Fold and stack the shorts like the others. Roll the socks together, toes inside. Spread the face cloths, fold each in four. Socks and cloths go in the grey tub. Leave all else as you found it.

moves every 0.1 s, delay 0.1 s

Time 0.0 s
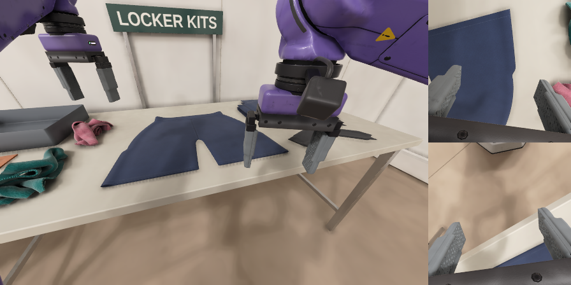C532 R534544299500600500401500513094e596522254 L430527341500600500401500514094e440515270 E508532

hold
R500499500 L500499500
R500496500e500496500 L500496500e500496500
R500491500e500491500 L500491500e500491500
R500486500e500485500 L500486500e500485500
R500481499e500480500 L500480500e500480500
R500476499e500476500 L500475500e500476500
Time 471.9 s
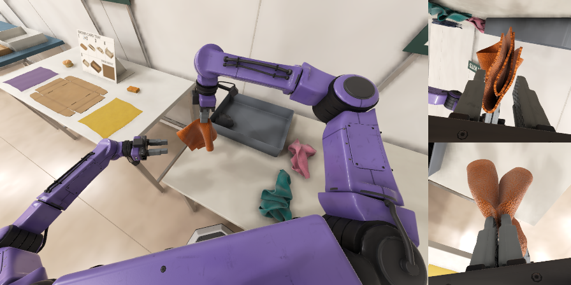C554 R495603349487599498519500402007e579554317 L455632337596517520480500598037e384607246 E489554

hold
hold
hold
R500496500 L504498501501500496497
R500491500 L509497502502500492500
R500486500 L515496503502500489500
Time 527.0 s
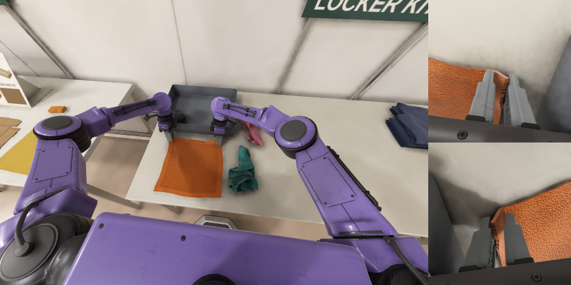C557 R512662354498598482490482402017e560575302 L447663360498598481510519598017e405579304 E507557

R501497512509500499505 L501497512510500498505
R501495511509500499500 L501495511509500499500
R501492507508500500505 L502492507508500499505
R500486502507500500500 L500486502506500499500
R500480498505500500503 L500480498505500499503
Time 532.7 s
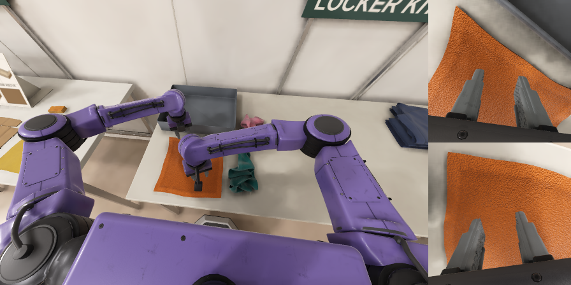C557 R489647300500600500404500473041e571575302 L470648353499600500596501527040e404577304 E507557

R475512482500514501500e475502500 L520512499500515499500
R477513483500514501500e475504499 L519513499500514499500
R480513485500514500500e476505498 L518512499500514500500
R482513486500515500500 L516513499500514500500
R485513488500515500500 L513513499501515500500
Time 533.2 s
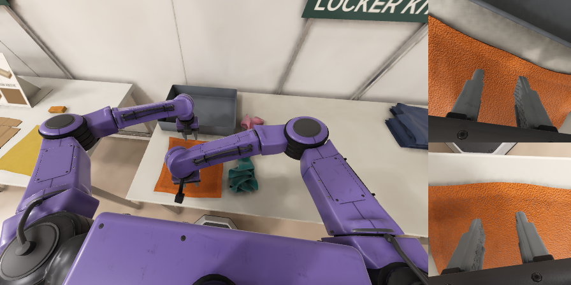C557 R479654293501600500400501496041e560578302 L478654353500600499600500505040e410580307 E507557

R488513491500514501500 L510513499500515500500
R492513494500512501500 L507513500500512500500
R496513497500509501500 L504513500500509500500
R499514499e498508499 L502515500
R500515500500503500500e499510499 L500515499
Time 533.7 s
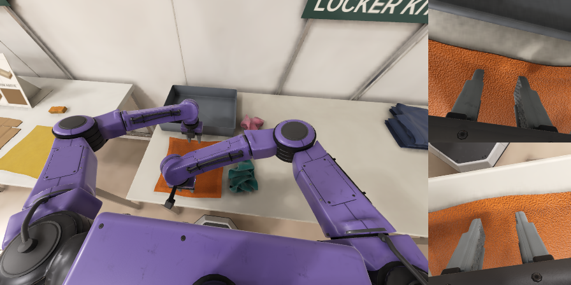C557 R476659291500600500400500509041e556579301 L480659353500600499600500491040e413583308 E507557

R500516500e497513498 L500516500
R500516500 L500516500
R500515499 L500514500
R500512500 L500512500
R500508500 L500508499
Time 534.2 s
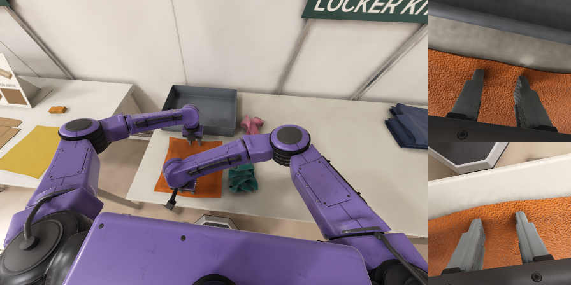C557 R476665291500600500401500511041e555584300 L480665353500600500600500490040e414586308 E507557

R500504500501500500497
R500502500501500500509
hold
L500502500
Le500506499
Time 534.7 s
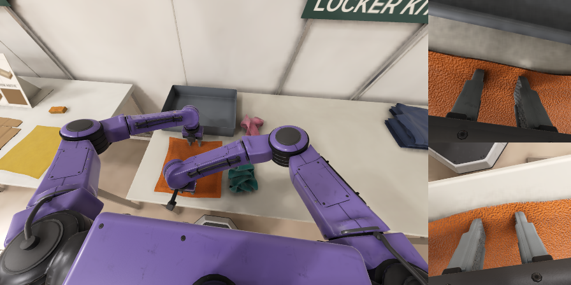C557 R476666291500600500401500511040e555584300 L480666353500600500600500490040e414586308 E507557

hold
hold
hold
hold
R501502500499500500495 L500502500500501500494
hold
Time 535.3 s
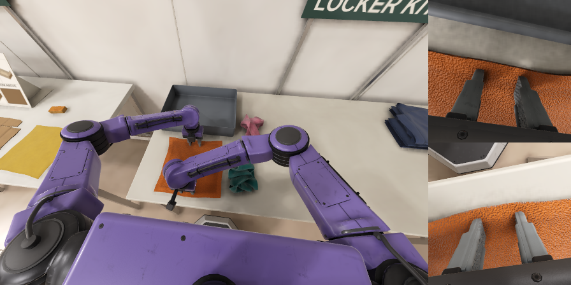C557 R476666291500600501401500511040e555584300 L480666353500600500600500490040e414587308 E507557

hold
R501502501500500500500
R501502501500500500495 L500502500500500500496
hold
hold
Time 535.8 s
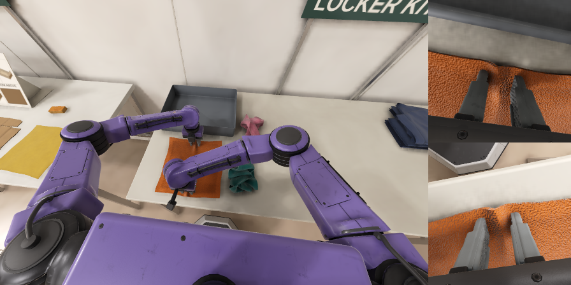C557 R476666291500600500401500510030e555584301 L480666353500600500599500490031e414587308 E507557

hold
R500502501500500500496 L499502500500500500495
hold
hold
hold
R500502500500500500495 L500502500499500500496
